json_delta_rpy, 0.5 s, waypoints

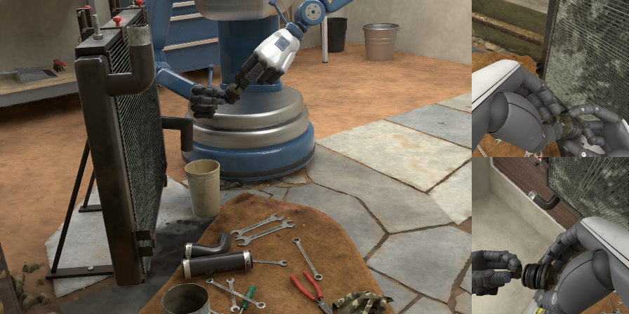R 610 88 485, 48 87 8, 84 -49 24, 43, tips 21 34 176, 33 99 177, 8 98 177, -14 61 79, -31 59 72. L 624 151 548, -16 -66 -74, -99 13 10, 13, tips 22 -51 176, 34 -85 177, 8 -86 177, -14 -61 80, -31 -59 72. Camera 2071 504 942, -88 -24 -40, -24 97 -6

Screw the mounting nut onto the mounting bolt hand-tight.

{"right": {"position": {"x": 0.5, "y": -0.6, "z": 0.9}, "rotation": {"roll": 0.1, "pitch": -0.1, "yaw": 0.1}, "grip": 0.21, "thumb": {"thumb_x": 4.6, "thumb_y": 40.0, "thumb_z": -13.0}, "index": {"index_x": -3.0, "index_y": -22.5, "index_z": -6.7}, "middle": {"middle_x": 0.1, "middle_y": -17.8, "middle_z": -6.6}, "ring": {"ring_x": -0.2, "ring_y": 0.4, "ring_z": -0.6}, "little": {"little_x": 0.7, "little_y": -0.4, "little_z": 0.6}}, "left": {"position": {"x": 2.3, "y": -0.8, "z": -1.2}, "rotation": {"roll": -0.6, "pitch": -18.2, "yaw": -19.9}, "grip": 0.00, "thumb": {"thumb_x": 0.5, "thumb_y": -14.8, "thumb_z": -4.9}, "index": {"index_x": -0.9, "index_y": 4.3, "index_z": -1.2}, "middle": {"middle_x": -0.2, "middle_y": 9.0, "middle_z": -3.7}, "ring": {"ring_x": -0.2, "ring_y": -0.1, "ring_z": -0.1}, "little": {"little_x": 0.5, "little_y": 0.0, "little_z": -0.1}}}
